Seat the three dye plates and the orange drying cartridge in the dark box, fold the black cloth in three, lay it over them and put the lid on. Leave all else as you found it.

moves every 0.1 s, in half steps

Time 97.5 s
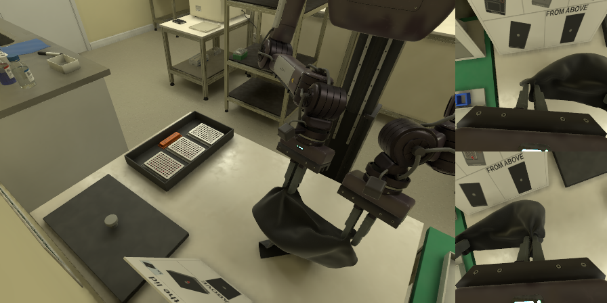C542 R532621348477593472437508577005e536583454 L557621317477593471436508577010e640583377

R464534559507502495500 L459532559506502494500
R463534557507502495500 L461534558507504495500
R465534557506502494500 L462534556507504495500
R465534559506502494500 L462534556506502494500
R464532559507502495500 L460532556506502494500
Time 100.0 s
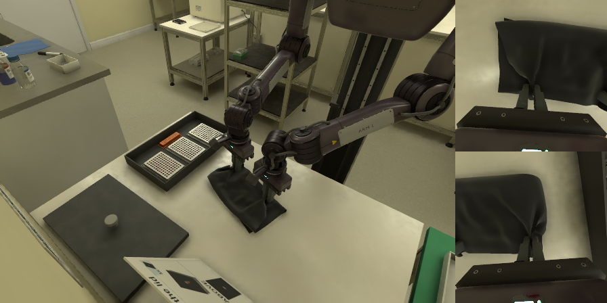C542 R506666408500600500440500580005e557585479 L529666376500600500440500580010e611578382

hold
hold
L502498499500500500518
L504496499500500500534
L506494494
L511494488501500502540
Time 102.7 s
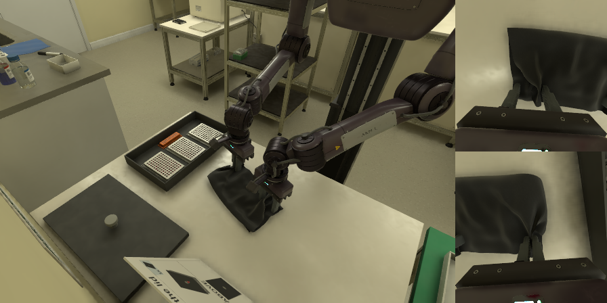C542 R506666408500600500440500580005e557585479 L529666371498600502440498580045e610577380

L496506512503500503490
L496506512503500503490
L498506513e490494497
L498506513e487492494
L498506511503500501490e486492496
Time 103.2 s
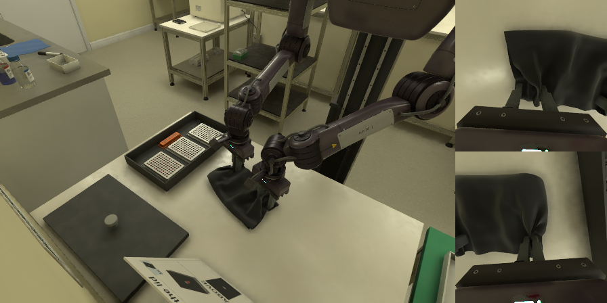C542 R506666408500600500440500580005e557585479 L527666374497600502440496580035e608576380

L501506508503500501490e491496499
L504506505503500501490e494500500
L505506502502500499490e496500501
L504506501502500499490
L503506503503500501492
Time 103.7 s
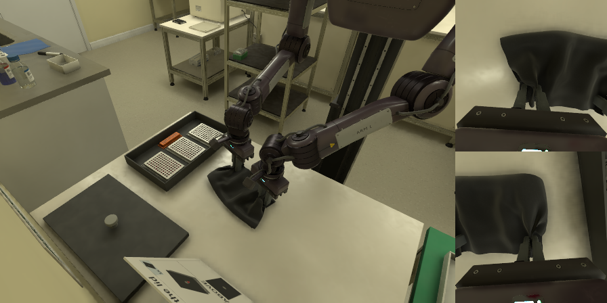C542 R506666408500600500440500580005e557585479 L526666374497600503440496580016e607575380

L503506503501500502492
L504506501500500500492
hold
hold
hold
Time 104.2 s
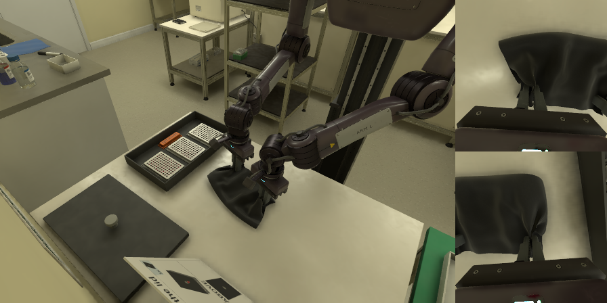C542 R506666408500600500440500580005e557585479 L526666375497600504441495580008e608575380

hold
R500492500 L504498501
R499482498498502501500 L504486499498502501500
R497466497497506503500 L499466496494506502495
R496454495496506506500 L495450498492506503500
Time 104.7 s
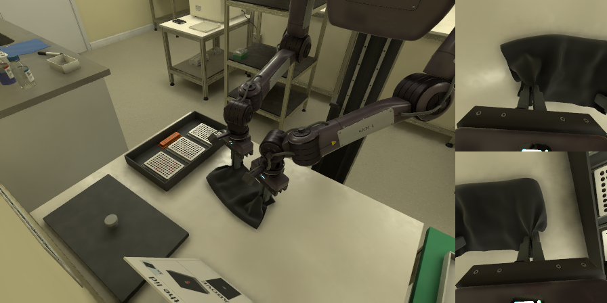C542 R505660407498600498443500582005e558585480 L525661374496600501443497582007e609576380

R498450494496506506500 L495444498492506503500
R496452495498506505500 L494446496492508503500
R496464495499506504500 L496458495494506502500
R497478497499504503500 L499474498
R499488498 L500488500498500501500
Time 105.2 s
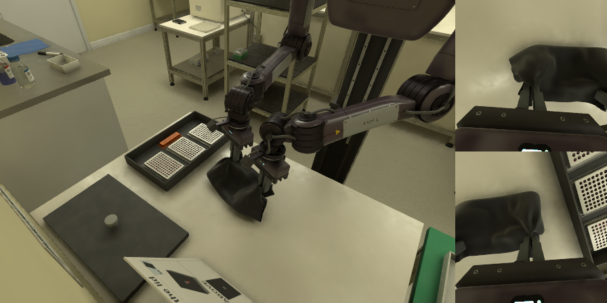C542 R503651406495600496447500585005e559585482 L524651373494600497446500584007e612577381

hold
hold
hold
hold
hold
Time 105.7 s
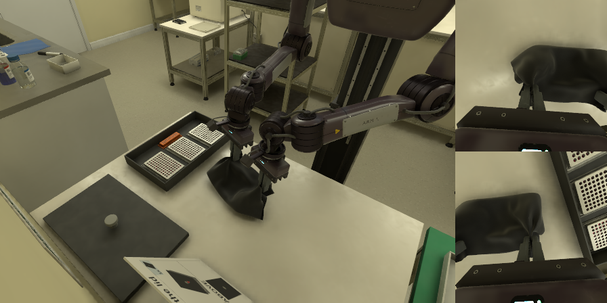C542 R504651406495600496447500585005e559585482 L524651373494600496446500584004e612577381

hold
hold
hold
R504500499
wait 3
R505486496499502503500 L502488495501502502500
R507472489498504505500 L504474486499506504500
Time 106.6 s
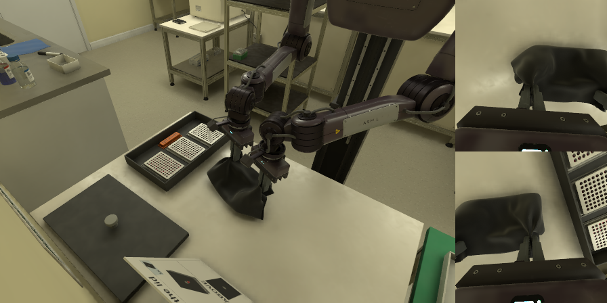C542 R504650406494600496447500585005e559585482 L524650373494600496447500585004e612578381

R512456481496508508500 L504456475496508506500
R516440473496510508500 L505440466494510508500
R516430467495512510500 L503430459495512510500
R516428461495514510500 L501430453495514510500
R516434454495516510500 L497434448495516510500
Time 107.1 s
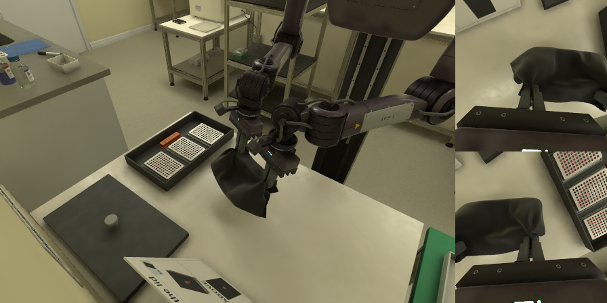C542 R507634398485599493456500590005e551584485 L524634363485599493456500590004e616579381

R514442450495516510500 L493440443495516510500e485490482
R512446449496518512500 L489446438495518510500e483484474
R511448447496520512500 L489450438497520510500e481484475
R513452451497518510500 L488452443497518510500
R512458456496516508500 L491456450497516510500
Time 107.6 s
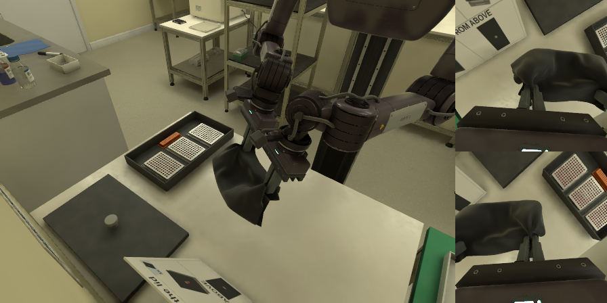C542 R510620384473596493472499596005e532583476 L521619346474596493472500596004e612576376

R510468467498512505500 L494466464496512508500
R508478480499508504500 L497478478498508505500
R506488492499504503500 L500488489
hold
hold
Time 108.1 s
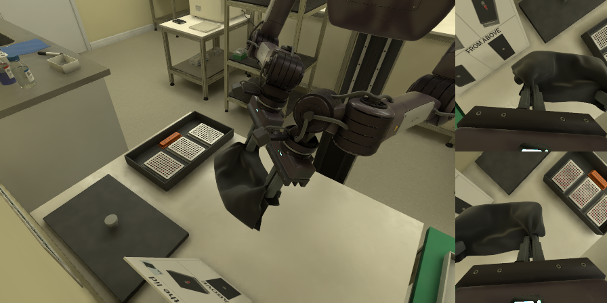C542 R511615378470595494479500598005e528582470 L519614340470595493478500598004e610574373

L501498504500502500500
hold
hold
hold
hold
hold
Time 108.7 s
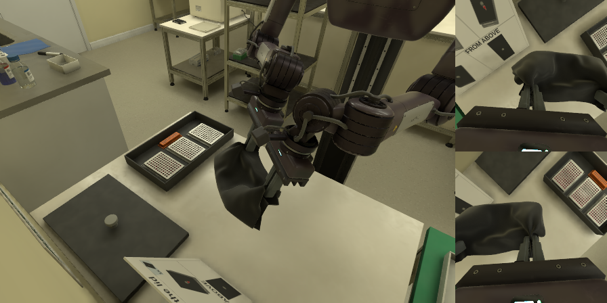C542 R511615378470595494479500598005e528582470 L519614340470595494479500598004e610574373

B502500495
B506499485
B510498474
B514498464
B518497455
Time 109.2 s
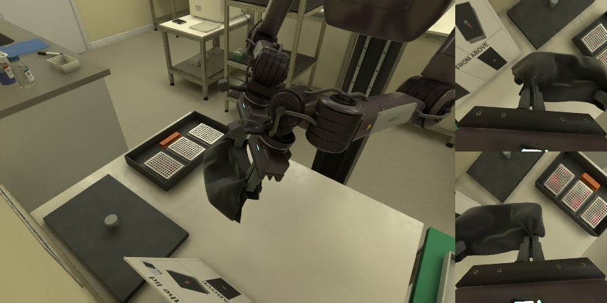C542 R502615384469595496488500599005e527582473 L506614345469595496488500599004e601573370

B522496447
B524496440
B526495433
B528494428
L502498503 B530494425
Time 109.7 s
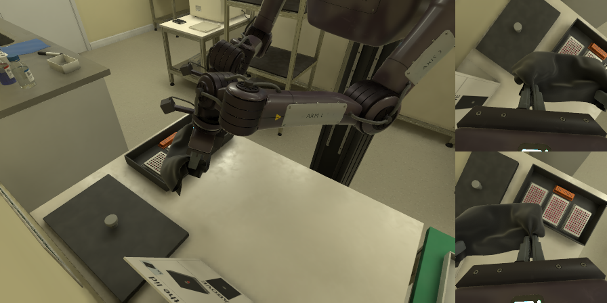C542 R478615403469595504513500599005e524582483 L472614365469595504513500599004e572574366

B531494423
B531494422
B530494423
B529494425
B528495428
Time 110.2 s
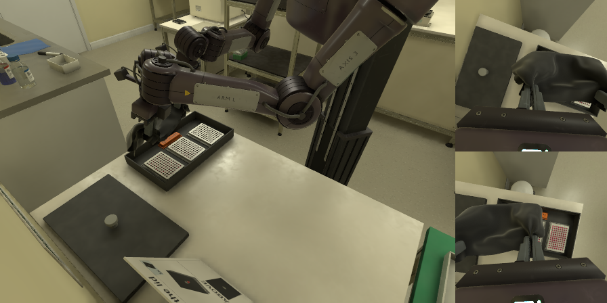C542 R456615434472595513541500591005e524582497 L440614399472595513542500591004e535574370

B526495433
B524495440
B521496448
B517497456
B514498465
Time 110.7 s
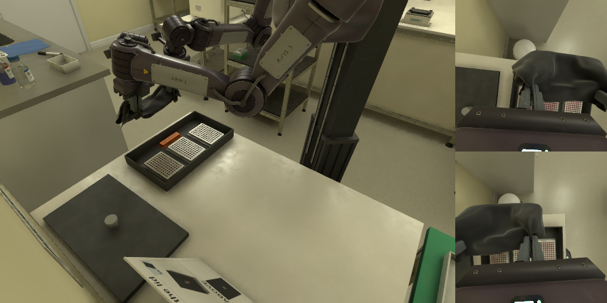C542 R447615458475595518559500581005e527582506 L424615427475595518559500580004e510574380

B510499474
B506500485
hold
hold
hold
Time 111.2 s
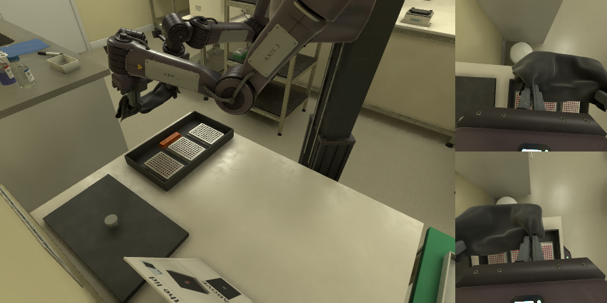C542 R446615462476595519562500578005e528582508 L422614432476595519562500578004e504574383

hold
hold
hold
hold
hold
